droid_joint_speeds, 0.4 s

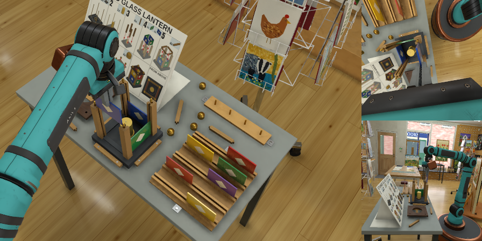R joints -19 -12 97 0 95 -70, 502 154 268, 0 0 -100, -100 2 0, 3. Camera 78 -397 1172, 46 32 -83, 62 -78 4

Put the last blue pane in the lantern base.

[0.00, 0.00, 0.05, 0.00, -0.04, 0.00, 1.00]
